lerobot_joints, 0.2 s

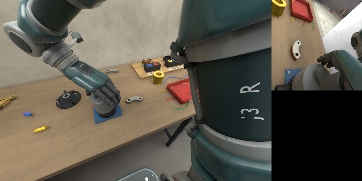R joints 151 -6 -137 93 158 -100 172, 387 6 92, -2 0 -100, -53 -85 1, 96, tips 15 -12 123, 21 106 124, 4 107 125, -12 107 121, -28 104 102. Torso joints 448. Base. Head -20 45. Camera 129 -29 352, 66 -24 -71, -34 -94 0
{"j1.pos": 151.0, "j2.pos": -6.0, "j3.pos": -136.8, "j4.pos": 92.7, "j5.pos": 158.0, "j6.pos": -100.1, "j7.pos": 172.0, "grip.pos": 100, "thumb_x.pos": 15.3, "thumb_y.pos": -12.2, "thumb_z.pos": 123.0, "index_x.pos": 21.0, "index_y.pos": 105.8, "index_z.pos": 124.2, "middle_x.pos": 4.3, "middle_y.pos": 106.5, "middle_z.pos": 125.4, "ring_x.pos": -12.4, "ring_y.pos": 106.8, "ring_z.pos": 121.3, "little_x.pos": -27.7, "little_y.pos": 104.3, "little_z.pos": 102.2, "t1.pos": 447.6, "forward.pos": 0.0, "left.pos": 0.0, "turn_left.pos": 0.0, "pan.pos": -20.0, "tilt.pos": 44.9}

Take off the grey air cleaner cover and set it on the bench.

{"j1.pos": 151.1, "j2.pos": -6.0, "j3.pos": -136.6, "j4.pos": 92.8, "j5.pos": 158.0, "j6.pos": -100.2, "j7.pos": 172.0, "grip.pos": 99, "thumb_x.pos": 15.3, "thumb_y.pos": -7.2, "thumb_z.pos": 124.0, "index_x.pos": 21.0, "index_y.pos": 100.8, "index_z.pos": 125.2, "middle_x.pos": 4.3, "middle_y.pos": 101.5, "middle_z.pos": 125.4, "ring_x.pos": -12.4, "ring_y.pos": 100.8, "ring_z.pos": 121.3, "little_x.pos": -27.7, "little_y.pos": 101.3, "little_z.pos": 104.2, "t1.pos": 447.6, "forward.pos": 0.0, "left.pos": 0.2, "turn_left.pos": 0.0, "pan.pos": -20.0, "tilt.pos": 44.9}
